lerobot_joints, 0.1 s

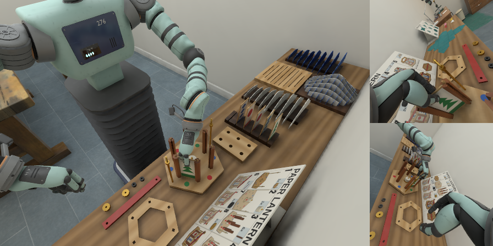R joints 68 92 -72 107 127 -51 -15, 460 -318 291, 0 0 -100, 64 77 0, 16, tips 13 20 104, 13 60 105, 5 36 62. L joints 54 18 -45 75 74 -70 12, 533 -30 155, 0 -5 -100, -55 84 -4, 0, tips 12 -32 104, 17 -43 106, 3 -45 104. Torso joints 329. Base. Camera 785 -234 689, -51 44 -74, 70 71 -7
{"right_j1.pos": 67.7, "right_j2.pos": 91.6, "right_j3.pos": -71.6, "right_j4.pos": 106.9, "right_j5.pos": 127.5, "right_j6.pos": -50.5, "right_j7.pos": -15.3, "right_grip.pos": 20, "right_thumb_x.pos": 12.6, "right_thumb_y.pos": 19.5, "right_thumb_z.pos": 104.5, "right_index_x.pos": 12.9, "right_index_y.pos": 59.6, "right_index_z.pos": 105.1, "right_middle_x.pos": 5.4, "right_middle_y.pos": 36.2, "right_middle_z.pos": 61.9, "left_j1.pos": 54.0, "left_j2.pos": 18.4, "left_j3.pos": -44.6, "left_j4.pos": 74.8, "left_j5.pos": 74.2, "left_j6.pos": -70.2, "left_j7.pos": 12.0, "left_grip.pos": 0, "left_thumb_x.pos": 12.4, "left_thumb_y.pos": -32.5, "left_thumb_z.pos": 104.4, "left_index_x.pos": 17.4, "left_index_y.pos": -43.3, "left_index_z.pos": 105.8, "left_middle_x.pos": 2.9, "left_middle_y.pos": -44.9, "left_middle_z.pos": 104.3, "t1.pos": 329.2, "forward.pos": 0.0, "left.pos": 0.0, "turn_left.pos": 0.0}

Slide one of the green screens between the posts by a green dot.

{"right_j1.pos": 67.7, "right_j2.pos": 91.5, "right_j3.pos": -71.6, "right_j4.pos": 106.8, "right_j5.pos": 127.5, "right_j6.pos": -50.5, "right_j7.pos": -15.3, "right_grip.pos": 20, "right_thumb_x.pos": 12.5, "right_thumb_y.pos": 18.8, "right_thumb_z.pos": 104.5, "right_index_x.pos": 12.8, "right_index_y.pos": 59.6, "right_index_z.pos": 105.5, "right_middle_x.pos": 5.4, "right_middle_y.pos": 36.4, "right_middle_z.pos": 61.9, "left_j1.pos": 53.8, "left_j2.pos": 18.1, "left_j3.pos": -44.8, "left_j4.pos": 74.2, "left_j5.pos": 73.9, "left_j6.pos": -69.6, "left_j7.pos": 11.5, "left_grip.pos": 0, "left_thumb_x.pos": 12.4, "left_thumb_y.pos": -31.4, "left_thumb_z.pos": 104.5, "left_index_x.pos": 17.4, "left_index_y.pos": -44.3, "left_index_z.pos": 105.8, "left_middle_x.pos": 2.9, "left_middle_y.pos": -45.9, "left_middle_z.pos": 104.3, "t1.pos": 329.2, "forward.pos": 0.0, "left.pos": 0.0, "turn_left.pos": 0.0}
